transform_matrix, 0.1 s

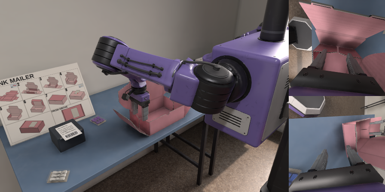R 509 -261 80, 1 71 -71, 1 71 71, 60. L 512 114 83, 0 0 -100, 100 -2 0, 64. Base. Camera -206 669 650, 69 -56 -46, -64 -76 -3
right matrix: -1.000 0.006 0.008 0.509 0.010 0.707 0.707 -0.261 -0.001 0.707 -0.707 0.080; gripper: 0.060
left matrix: 0.017 1.000 0.004 0.512 1.000 -0.017 0.004 0.114 0.004 0.004 -1.000 0.083; gripper: 0.064
base: 0.000 0.000 0.000

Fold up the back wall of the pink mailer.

right matrix: -1.000 0.007 0.006 0.512 0.010 0.708 0.707 -0.260 0.001 0.707 -0.708 0.079
left matrix: 0.017 1.000 -0.001 0.512 1.000 -0.017 0.003 0.115 0.003 -0.001 -1.000 0.074
